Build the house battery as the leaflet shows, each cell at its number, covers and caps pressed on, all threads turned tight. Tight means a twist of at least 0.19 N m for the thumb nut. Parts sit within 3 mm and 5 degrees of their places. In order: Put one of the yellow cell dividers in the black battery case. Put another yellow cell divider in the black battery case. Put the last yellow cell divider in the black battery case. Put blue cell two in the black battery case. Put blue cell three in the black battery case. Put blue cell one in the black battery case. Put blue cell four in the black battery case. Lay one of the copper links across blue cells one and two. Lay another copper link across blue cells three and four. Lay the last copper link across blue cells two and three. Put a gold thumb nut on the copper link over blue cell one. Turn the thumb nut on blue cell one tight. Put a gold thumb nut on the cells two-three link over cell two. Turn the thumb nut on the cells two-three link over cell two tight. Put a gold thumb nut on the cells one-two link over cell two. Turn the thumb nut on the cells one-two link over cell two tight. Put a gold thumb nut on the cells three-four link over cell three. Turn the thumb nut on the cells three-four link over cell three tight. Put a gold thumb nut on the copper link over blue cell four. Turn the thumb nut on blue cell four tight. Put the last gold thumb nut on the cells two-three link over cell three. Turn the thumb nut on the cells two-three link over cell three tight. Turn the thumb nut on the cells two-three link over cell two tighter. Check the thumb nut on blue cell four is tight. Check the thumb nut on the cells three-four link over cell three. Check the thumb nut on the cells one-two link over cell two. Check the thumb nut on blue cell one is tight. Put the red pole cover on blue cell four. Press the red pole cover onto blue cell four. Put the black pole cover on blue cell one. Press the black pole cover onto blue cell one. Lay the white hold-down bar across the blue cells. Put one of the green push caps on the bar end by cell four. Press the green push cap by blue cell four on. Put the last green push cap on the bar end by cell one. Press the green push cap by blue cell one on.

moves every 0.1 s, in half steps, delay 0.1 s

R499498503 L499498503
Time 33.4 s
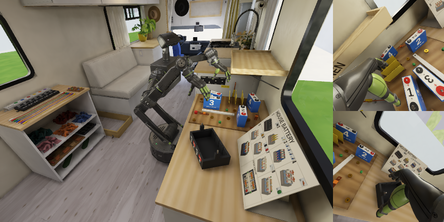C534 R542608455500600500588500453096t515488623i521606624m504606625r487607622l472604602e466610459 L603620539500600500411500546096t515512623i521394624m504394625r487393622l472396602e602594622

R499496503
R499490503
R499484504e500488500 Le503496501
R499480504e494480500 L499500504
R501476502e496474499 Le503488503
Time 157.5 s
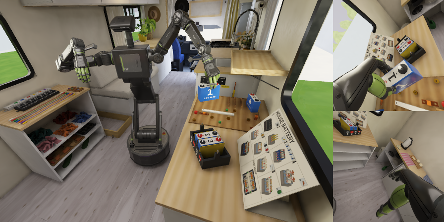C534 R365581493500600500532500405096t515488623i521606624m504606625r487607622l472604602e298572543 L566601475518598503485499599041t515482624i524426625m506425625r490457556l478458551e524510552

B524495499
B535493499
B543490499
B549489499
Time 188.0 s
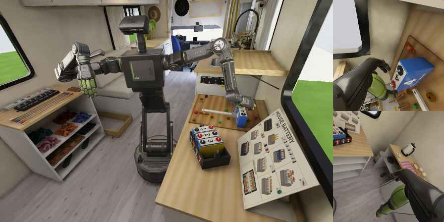C534 R396581441500600500532500405096t515488623i521606624m504606625r487607622l472604602e329572491 L624642467519573566404500527059t515491625i524417625m507416625r490459566l479461559e577545487

L501490502469500509500t500485499i499508500m500507499r500500498l500500498e505468543
L501490502467500508500t500495500i500503500m500503500r500501500l500501500e500466542
L501490502467498508500t500502500i500498500m500499500l500500501e499468543
L501490504467498510500l500500501e499470543
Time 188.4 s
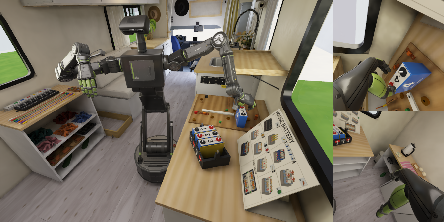C534 R396581441500600500532500405096t515488623i521606624m504606625r487607622l472604602e329572491 L624641466514586549404500527046t515482624i523422625m507421625r490460565l479461559e578540494

L501490504467500510500i500497500r500500501
L501492502465500509500
L501492502467500508500
L501492504467500510500
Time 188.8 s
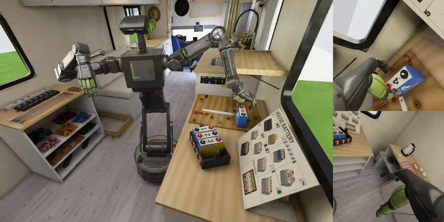C534 R396581441500600500532500405096t515488623i521606624m504606625r487607622l472604602e329572491 L624640466507597523404501527056t515488624i523418625m507418625r490460566l479461560e578533506

L501492504467500510500
L501492502473500508500
L499496503479500506500
L498498501488500502500
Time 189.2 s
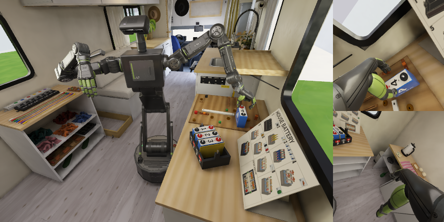C534 R396581441500600500532500405096t515488623i521606624m504606625r487607622l472604602e329572491 L623639465501600502404501527056t515488624i523418625m507418625r490460566l479461560e578531515

hold
L500498500
hold
L500500500
